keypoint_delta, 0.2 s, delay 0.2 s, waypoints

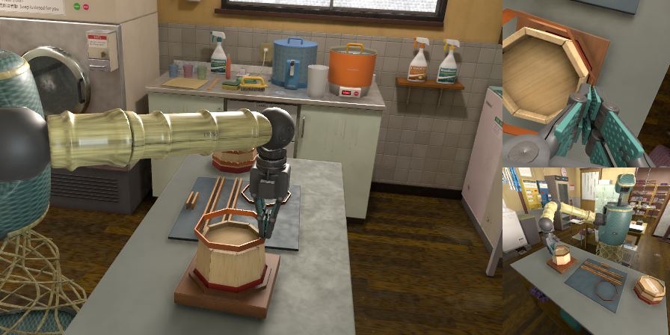R 58 551 924, 0 100 0, 98 1 -20, 2. Camera 724, 2 40 91, 100 -4 0

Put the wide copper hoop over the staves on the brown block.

R502509497499500503490501505
